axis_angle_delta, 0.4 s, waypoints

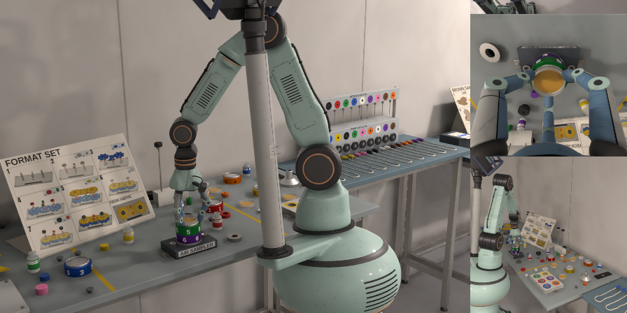R 232 254 945, 0 0 -100, 51 86 0, 48, tips 0 -33 146, 28 16 146, -27 16 146. Base. Camera -1051 988 1539, 79 -55 -27, -58 -81 -2

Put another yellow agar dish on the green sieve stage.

position: 0.0 0.0 -0.1; rotation: -0.26 0.95 -0.19 0.2; gripper: 5.1; thumb: 0.0 -0.2 0.0; index: 0.2 0.1 0.0; middle: -0.2 0.1 0.0
base: 0.0 0.0 0.0
